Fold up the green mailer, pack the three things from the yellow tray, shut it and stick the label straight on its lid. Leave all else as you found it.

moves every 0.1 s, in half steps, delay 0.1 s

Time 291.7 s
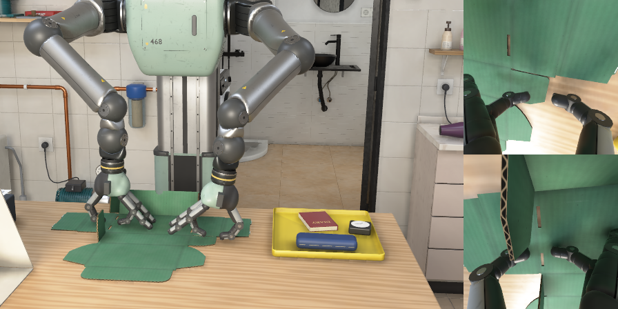C515 R425651633496600500600504495030t500475629i523603629m500523630r477604627e379532663 L493649607484599500599516502031t500525629i523398630m500476631r477399630e544542659

Ri500485511m500523508r500496502
Ri500487511r500497501 Lt500501501
Rr500498501
Ri500485511r500499500 L494500499
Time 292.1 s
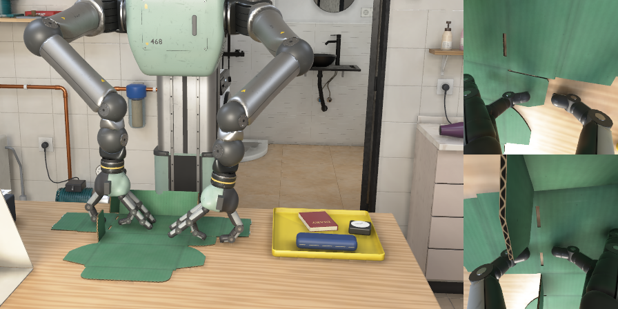C515 R426650633496600500600504495031t500475629i523603629m500524630r477603628e379532663 L493650607484599499599516502031t500525628i523398630m500476631r477399630e543543659

Ri500487510r500499499 L483500496t500501502
Rr500500498 L475500497
Ri500486511r500501498 L477502501
Rr500502497 L482496502
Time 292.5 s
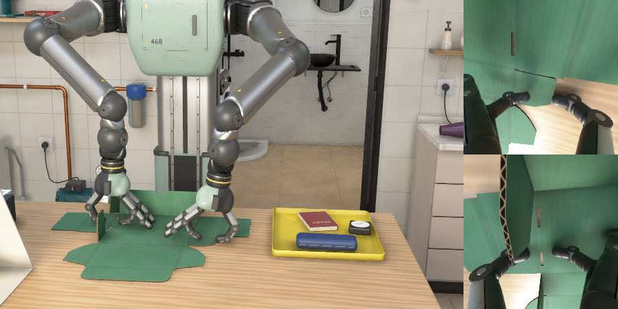C515 R426650633496600500600504495032t500474629i523603629m500524630r477603628e379532663 L490650607485599499599515502033t500527629i523398630m500476631r477399630e541543658

Ri500485511r500502496 L485490502501500502500
Ri500487510r500502497 L487480501t500496499
Ri500485510r500502496 L487466501
Rr500503496 L479458501499500503500t500493497
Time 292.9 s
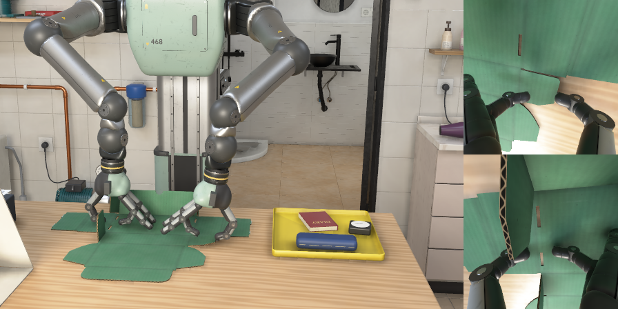C515 R426650633496600500600504495032t500474629i523603629m500524630r477604628e379532663 L488647607485599500599515502037t500531632i523398630m500476631r477399630e540542658

Rr500503495 L471454502499500506500t500492497
Ri500484511r500504494 L462456503501500513500t500491496
Rr500504494 L454466503500500522500t500490496e519490504
Ri500485511r500505493 L452480502499500529500t500491497
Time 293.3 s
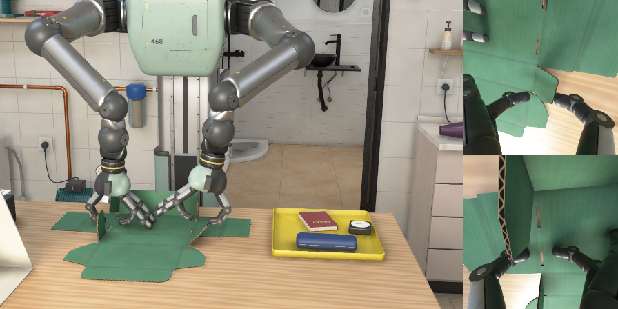C515 R426650633495600500600505495032t500474629i523603628m500524630r477605627e379532663 L483637607478598499598522503033t500527628i523398630m500476631r477399630e543538658

Ri500483513r500505493 L455494500501500535500
Rr500506492 L458502501499500539500t500497502
Ri500484512m500521508r500503495 L459508503499500539500t500501503
Rr500500501 L457514504500500540500t500502503
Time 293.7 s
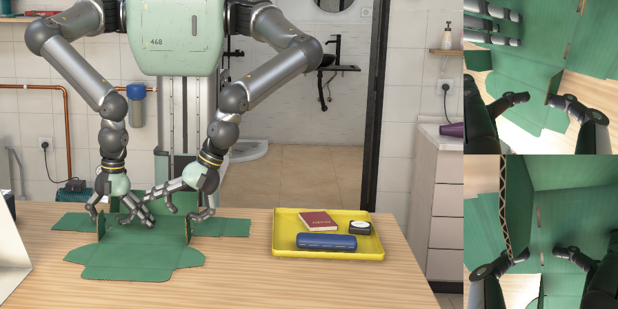C515 R426650633495600500600505495032t500474629i523603628m500525630r477607625e379532663 L473635608455589499589545502026t500520627i523398630m500476631r477399630e549541660

Ri500484513r500498502 L459522503499500539500t500503502
Ri500483513r500497503 L466528503498500530500t500504502
Ri500484513r500497503 L477526501499500517500t500504502
Rm500520508r500496503 L496510500500502500500t500504501
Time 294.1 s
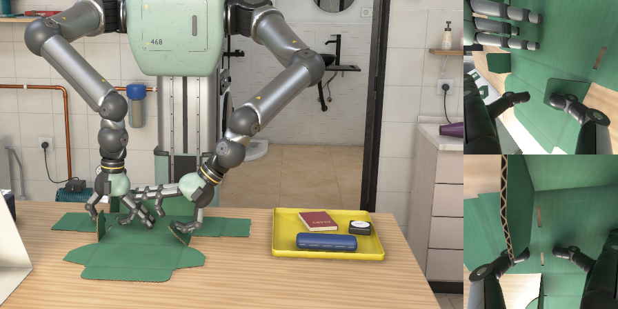C515 R425650633495600500600505495033t500474629i523603629m500525630r477605626e379532663 L465640608435576499576565502028t500522629i523398630m500476631r477399630e551551665

Rr500497503 L520486501500504481500t500504501
Ri500482513r500496503 L533476500498504468500
Ri500482513r500496503 L530486502500504462500t500503500
Rm500520508r500496504 L521496503501504461500t500502500
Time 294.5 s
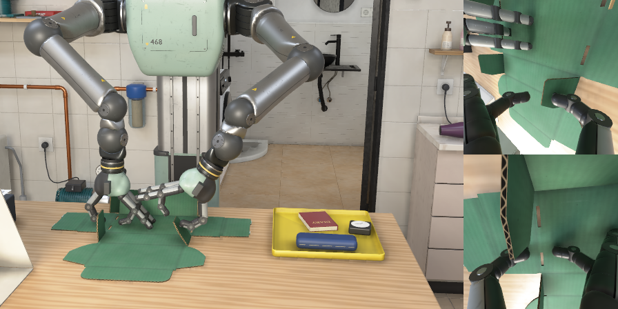C515 R426650633496600500600504495032t500474629i523602629m500525630r477604628e379532663 L469638608447585500585553499032t500526629i523398630m500476631r477399630e551547663

Ri500485511 L520498501500504462500
Rm500519508r500496504 L515498502501504471500
L508498502500502486500t500499500
Rr500498502
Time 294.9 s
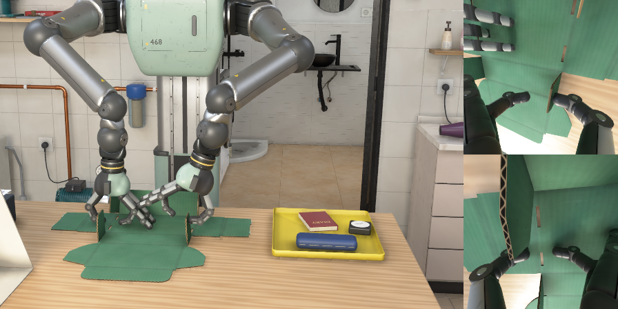C515 R426650633496600500600504495032t500474629i523602629m500525630r477604628e379532663 L473637609468595501595532497033t500527629i523398630m500476631r477399630e544540658

Ri500485511r500497502
L499500498
R498524504r500497503 L503504498500500496500t500496500m500503500r500499499
R501520502m500518508r500495504 L515510498500502488500t500495500m500505500
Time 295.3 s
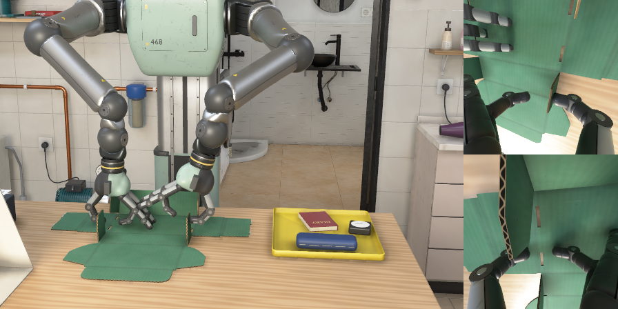C515 R426650633496600500600504495032t500474629i523603629m500525630r477604628e379532663 L474637609469595501595531497032t500526629i523398630m500476631r477399630e543540658

R500518500 L525514498501504483500t500495500m500505500
R500518500r500495504 L529516498500504481500t500496500m500505500
Rr500495504 L522512498499504484500m500505500e477486493
Ri500487510m500517507r500496504 Lt500497500m500505500r500498498e481490493
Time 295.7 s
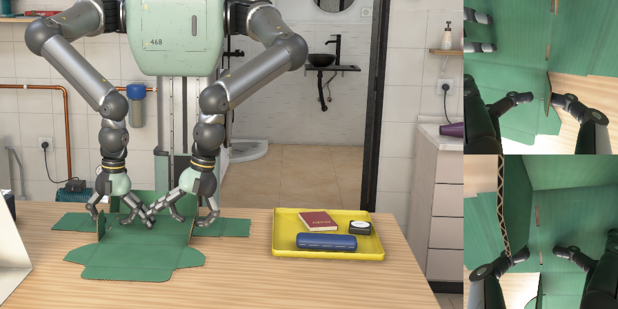C515 R426650633495600500600505495033t500474629i523601630m500526632r477602629e380532663 L479640609481598501598519494022t500521629i523398630m500482631r477399631e539539657

Rm500516507 L502500499t500497499m500505500
Rr500495505 Lt500496499m500505500
Ri500488509m500515506r500496504 Lt500496499m500505500
Rr500497503 Lt500496500m500505500
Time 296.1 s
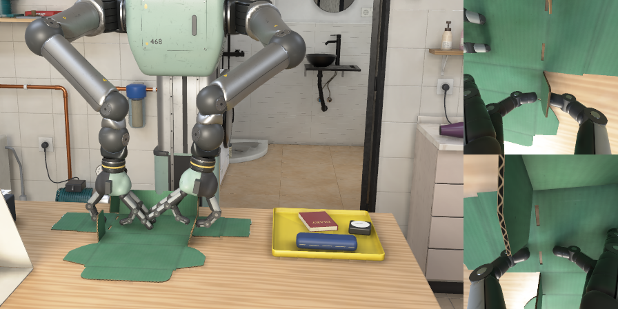C515 R426650633495600500600505496033t500474629i523601630m500526632r477602630e380532663 L480641608483599501598517494013t500518629i523398630m500488631r477400631e538538656

Rm500514506r500494505 Lt500496500m500505500
Ri500489508 Lt500496500m500505500
Rr500495504 Lt500495500m500505500
Ri500490508m500513505r500497502 Lt500495500
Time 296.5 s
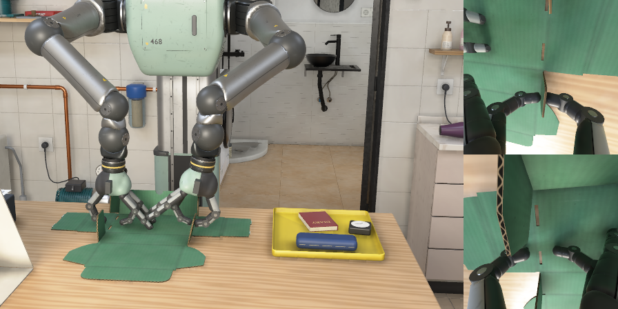C515 R426650633495600500600505496033t500474629i523601630m500526632r477602630e380532663 L480641608483599501598517494003t500514629i523398630m500493631r477400631e538538656

Lt500495500
Ri500490507 Lt500498497m500506496r500499499
Ri500490507m500512505 Lt500495495i500504503m500512492r500501501
Ri500491507r500495504 Lt500492493i500507506m500516488r500505504
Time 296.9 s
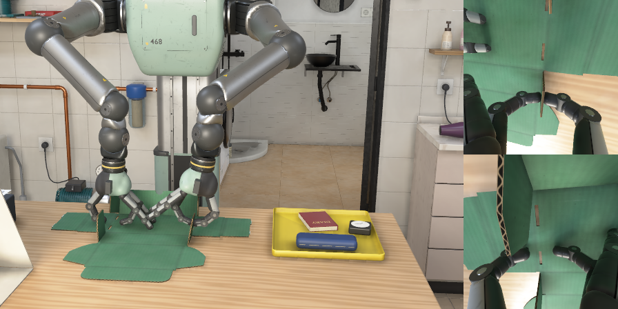C515 R426650633495600500600505496033t500474629i523601630m500526632r477602629e380532663 L480641608483598501598517494000t500512629i523398630m500495631r477400632e538538656

Ri500490508m500511505r500497503 Lr500507505
Ri500489508 Lt500490495i500506505m500515490r500507505
Ri500491507 Li500507505r500507505
Rm500510505 L506500501i500506505r500507504
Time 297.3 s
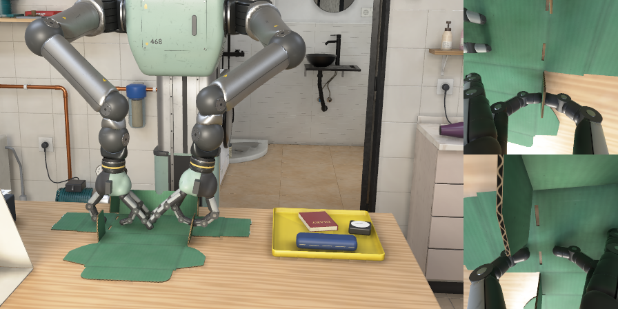C515 R426650633495600500600505496033t500474629i523601630m500526632r477602629e380532663 L479641608483598501598517494000t500511628i523405636m500496630r477408637e538538656

Ri500490508m500510504r500496503 Lr500507504
Ri500491508m500509504 Lt500491494i500504502m500516489r500506503
Ri500491507 L501502502i500502501r500506503
Ri500492507r500496504 Lr500506503
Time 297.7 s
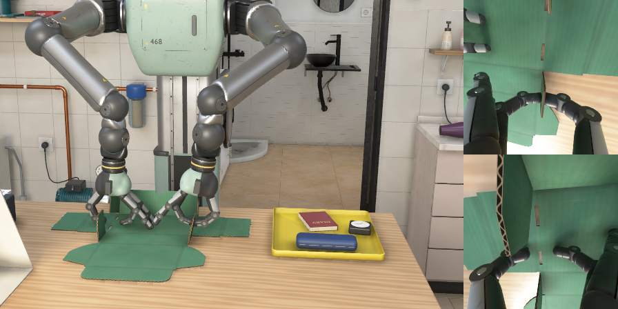C515 R426650633495600500600505496034t500474629i523602630m500526631r477602629e380532663 L480641608482598501598518494000t500511629i523413641m500496631r477415642e538538656

Ri500492506m500508504r500495505 Lr500506503
R498528504r500496504
R499536503i500489508m500507504r500497503 L502500503
R498536504i500493506m500507504r500495505 L502496515
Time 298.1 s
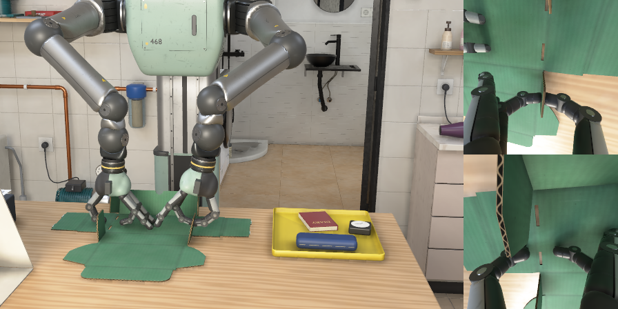C515 R426650633496600500600504496033t500474629i523601630m500526630r477602629e379532663 L480641609483598501598517494000t500511629i523416643m500496631r477421645e538538656

Ri500493505m500507505 L505492526497500499500
Ri500494504r500495504 L505492535496500498500
Rt500501500i500499501m500500502r500499501 L506496539498500497500
R495532503t500504498i500498501m500494499r500497503 L504500540497500492500
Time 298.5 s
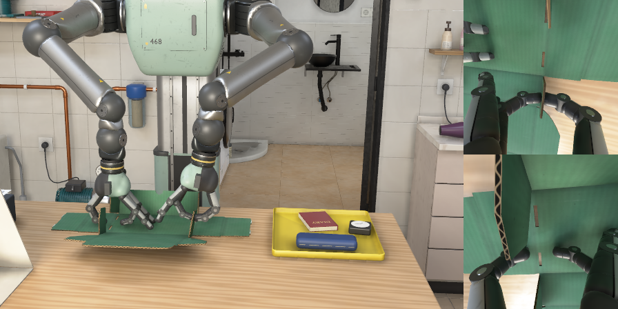C515 R427651633498600500600502496033t500474629i523601631m500525630r477602630e378533663 L480639613484599498598516494000t500511629i523416643m500496631r477422645e543537657

Rt500506498i500495504m500489497r500494505 L504504540496500490500
Rt500507497i500492507m500487496r500493506 L505510542498500489500
Rt500505499i500489509m500491498 L505516542498500489500
Rt500502500i500490509m500498500r500493506 L506522539497500488500
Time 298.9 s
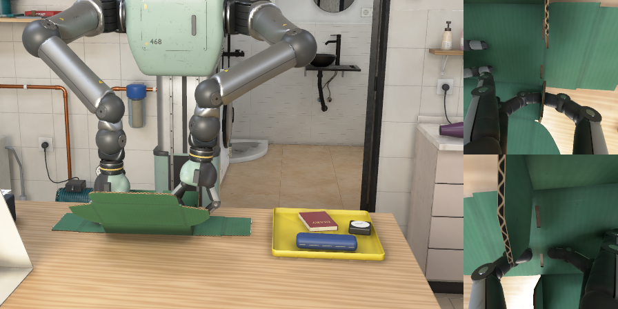C515 R426651633499600500600501497018t500479626i523603629m500515626r477604628e378533663 L480639620490599495599510493000t500511629i523416643m500496630r477422645e545537658

Rt500493504i500501499m500510505r500498502 L507526536498498489500
Rt500491504i500501499 L508532531502498492500
Rt500490505m500510505 L508534523507500496500
Rt500490505m500511505r500496504 L507536515517500501500
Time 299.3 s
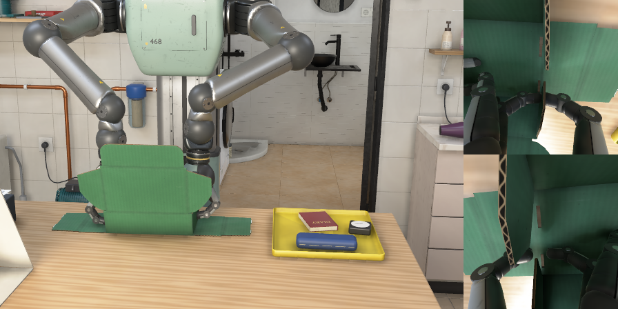C515 R426652633497600500600503496020t500479626i523606626m500516627r477606626e378533663 L481644627496600494600504493000t500511629i523416643m500495630r477422645e544539658

Rt500490505m500512505r500495504 L507534507522500505500
Rt500491505i500498502m500513506r500494505 L506524501517498504500
Rt500491505m500513506 L504516500
Ri500497503m500514507r500495505
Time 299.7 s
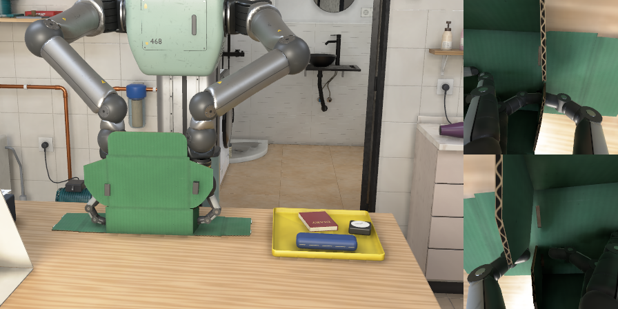C515 R426651633496600500600504496026t500475627i523606626m500519627r477606625e380533663 L481647628494600505600507494000t500512628i523416643m500495629r477422645e541542658

Rt500492505m500514507r500492507
R499524503t500491505i500496503m500516507 L506514501502500499500t500489494m500519488
R499502503t500490505i500496504m500517507r500493506 L506516501497498488500t500484490i500495497m500525480r500499500
R499474503t500491505i500496503m500517507 L506520501494498475500t500484489m500526479r500500499
R499452503t500497501i500496503m500513505r500494506 L506520501492498469500t500483489r500501500
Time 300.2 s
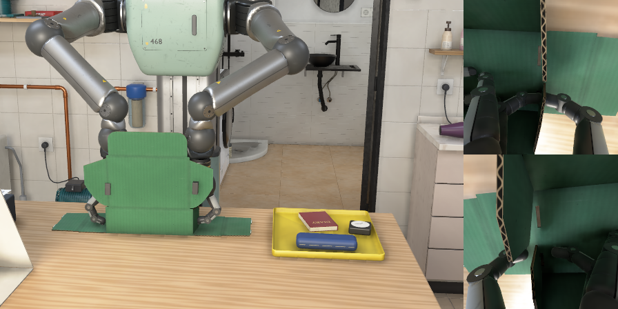C515 R426650633495600500600505496038t500470631i523604627m500526630r477604627e380533663 L481647628497600504600503494000t500511628i523415643m500495629r477422645e539542657

R501436502500502507500t500504498m500499500r500498502 L506522501489498469500
R498428501499502498500t500507497i500503497m500491497r500502499e481448500 L506524501494496475500m500527478r500504502
R489430502501502490500i500504497m500489496r500502498 L506528501500496481500i500501501r500504502e444508493
R467438504501500483500t500504498m500492497 Le446508494
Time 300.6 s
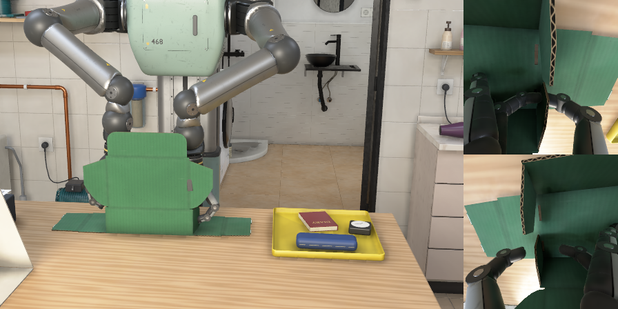C515 R426638634492600500600508494046t500469631i523597634m500534634r477599633e378524662 L482647628508600496599491493000t500511629i523409639m500494631r477415641e534541656

R449452509499500477500i500504496r500504496
R425480512500500478500 Lr500503502
R412506514500500486500i500502498
R406522513500500488500
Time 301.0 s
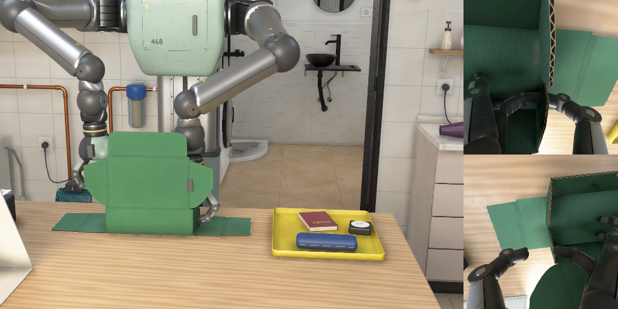C515 R416628636506600499600494494035t500473629i523601630m500526631r477600632e358518670 L482647628508600496599492494000t500511629i523409639m500495631r477415641e534540656

R410530512500500488500
R430552509501500490500e456522535
R450572503
R472574501499500498500
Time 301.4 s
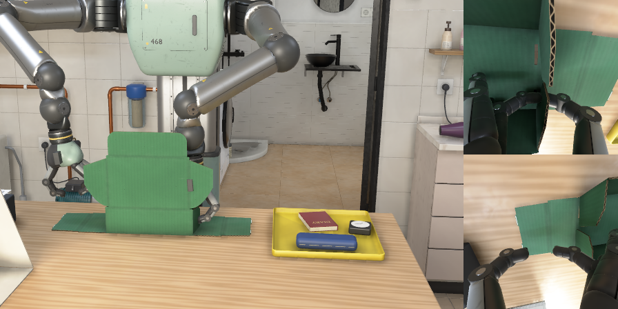C515 R398635638515599499599485494035t500473629i523603629m500526631r477600632e343521681 L481647628508600496599492494000t500511629i523409639m500495631r477415641e534540656

R490564499499500498500
R497550499
R500532500
R500516500
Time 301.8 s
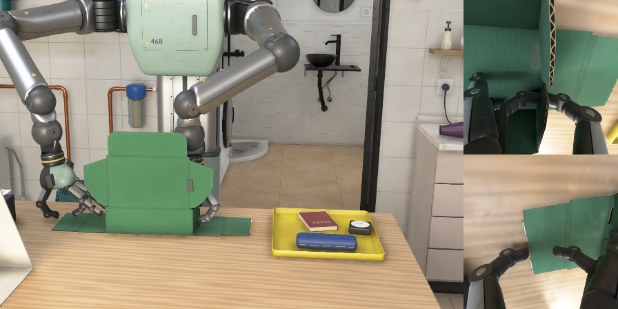C515 R394649639516599499599484494035t500473629i523603629m500526631r477600632e344529681 L481647628508600497599492494000t500511629i523409639m500495630r477415641e534540656

hold
hold
R504502500500498500500m500499499r500503497 L503530501501496476500
R511502498500496500500t500502500i500498502m500495498r500502498 L503530501502496473500
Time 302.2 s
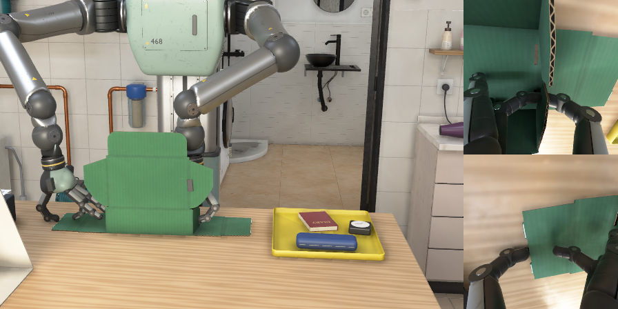C515 R394650639516599499599484494034t500473628i523603629m500526631r477600632e344530681 L481647628508600496599492494000t500511629i523409639m500495630r477415641e534540656

R517502496t500505498i500494505m500490496r500499501 L501532502
R523500495t500509497i500494505m500487495r500496503
R523494495t500509497i500494505m500491496r500494505
R521486496t500504500i500504496m500507503r500505496
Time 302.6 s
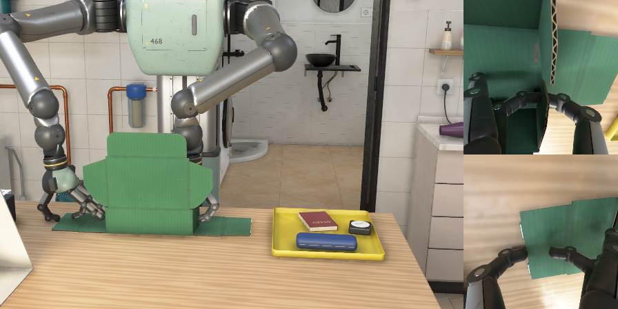C515 R395650639515599499599485496028t500471629i523598633m500517627r477598634e345531680 L481646628510599496599490493000t500511629i523409639m500494631r477415641e532540655

R524476497 L504534502501496476500
R526468495t500507498m500509504r500505495
R530460495t500510497i500503498r500504496e506474491
R539456494t500513496e510474489
